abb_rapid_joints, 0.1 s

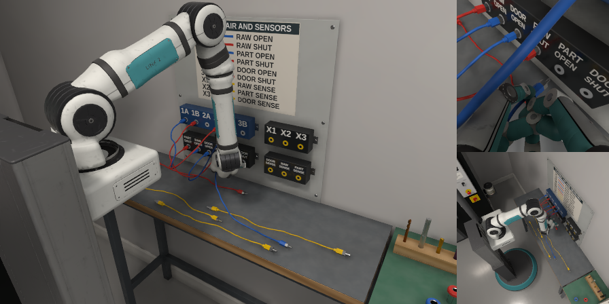R joints 17 60 115 -61 -54 139, 596 25 1000, 62 55 -56, 17 -79 -58, 14, tips 0 -8 146, -14 4 120, 15 22 108, -7 8 148, 20 7 92. Torso joints 933. Base. Camera -322 -642 1646, 73 51 -46, 56 -83 -4
MoveAbsJ [16.7,60.2,115.4,-60.8,-53.8,139.4], vmax, fine, tool0;
g_MoveTo 14.2;
Set_thumb [0.0,-7.8,145.8];
Set_index [-13.7,4.2,120.3];
Set_middle [15.5,22.2,108.2];
Set_ring [-6.9,7.8,147.9];
Set_little [20.0,6.8,91.6];
Set_torso [932.6];
Set_base [0.0,0.0,0.0];

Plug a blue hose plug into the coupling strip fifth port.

MoveAbsJ [15.8,60.3,114.0,-60.3,-53.1,140.8], vmax, fine, tool0;
g_MoveTo 0.5;
Set_thumb [0.0,0.6,140.6];
Set_index [-15.0,4.8,118.4];
Set_middle [15.5,22.3,108.1];
Set_ring [-1.4,-7.4,138.6];
Set_little [20.1,6.8,93.3];
Set_base [0.1,0.1,0.0];
